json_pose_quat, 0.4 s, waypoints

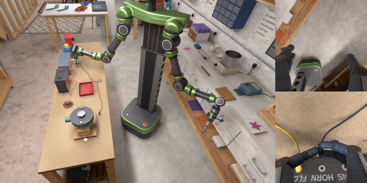R 263 -763 875, 6 -6 -100, 69 73 0, 6, tips 0 -14 127, 12 7 130, -12 11 130. L 227 739 849, 8 6 -100, 99 -15 7, 126, tips 0 75 145, 12 -74 147, -12 -74 147. Base. Camera 1210 597 1972, -62 -35 -70, -54 84 5
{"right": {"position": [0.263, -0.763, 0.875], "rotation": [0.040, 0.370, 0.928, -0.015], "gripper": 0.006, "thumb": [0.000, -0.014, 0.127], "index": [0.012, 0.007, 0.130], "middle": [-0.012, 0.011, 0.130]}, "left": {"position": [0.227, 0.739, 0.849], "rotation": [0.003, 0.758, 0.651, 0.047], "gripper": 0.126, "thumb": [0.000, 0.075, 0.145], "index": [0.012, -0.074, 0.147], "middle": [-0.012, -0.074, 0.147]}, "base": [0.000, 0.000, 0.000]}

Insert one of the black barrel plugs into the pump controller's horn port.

{"right": {"position": [0.284, -0.786, 0.877], "rotation": [0.041, 0.387, 0.921, -0.020], "gripper": 0.000, "thumb": [0.000, -0.002, 0.120], "index": [0.012, -0.005, 0.123], "middle": [-0.012, -0.001, 0.123]}, "left": {"position": [0.226, 0.739, 0.849], "rotation": [0.003, 0.758, 0.651, 0.048]}}
